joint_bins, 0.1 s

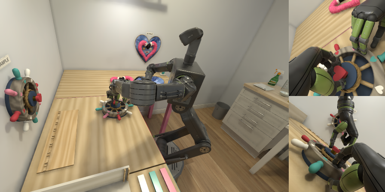R joints 59 38 -101 124 -31 -39 91, 385 61 39, 41 52 -75, 45 59 67, 31, tips 15 24 124, 23 71 125, 6 70 125, -10 41 66, -21 39 60. L joints 112 53 -127 115 92 -30 3, 446 149 71, 1 0 -100, -55 83 -1, 21, tips 19 -30 124, 24 -74 126, 5 -58 123, -10 -43 56, -22 -41 51. Torso joints 374. Base. Camera 198 861 609, 6 -85 -52, -98 -16 15

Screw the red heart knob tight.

128 128 128 128 128 128 128 45 128 128 128 128 128 128 128 128 128 128 128 128 128 128 128 128 128 128 128 128 128 127 17 130 135 132 129 121 130 128 126 129 128 128 128 128 128 128 128 128 128 128
